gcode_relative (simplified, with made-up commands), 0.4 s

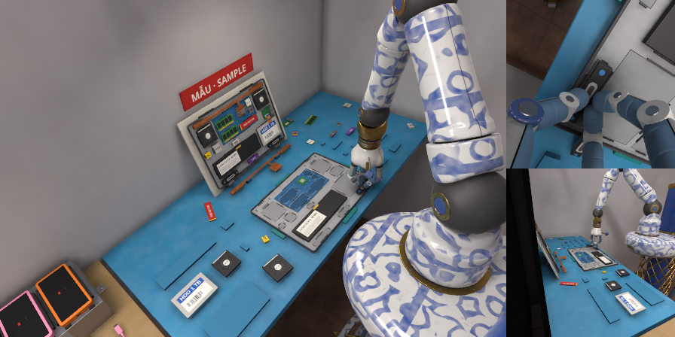R 337 -224 33, 1 0 -100, 100 1 1, 4, tips 0 -11 147, 7 7 146, -7 7 146. Base. Camera 40 474 775, 56 -49 -67, -73 -67 -12

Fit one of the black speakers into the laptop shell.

G91 G1 X-0.5 Y-0.7 Z-11.5 A0.0 B0.0 C0.0 S0.0
M100 (middle) -1.0 0.4 0.0
